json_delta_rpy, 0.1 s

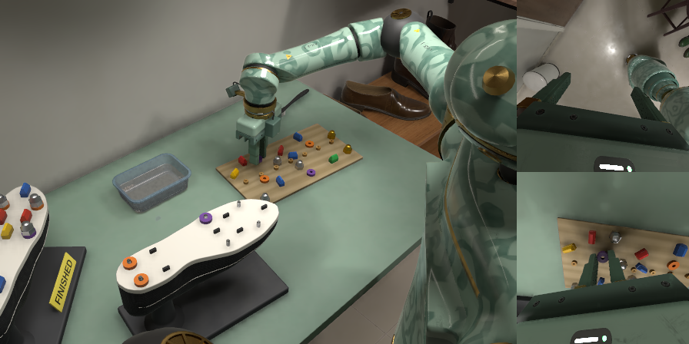R 474 -431 39, 1 0 -100, -33 -94 -1, 20. L 202 579 301, 0 0 -100, 0 -100 0, 110. Base. Camera 273 466 787, 16 -74 -66, -97 -23 2

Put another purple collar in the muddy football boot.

{"right": {"position": {"x": -1.8, "y": 13.9, "z": 14.3}, "grip": 0.00}}
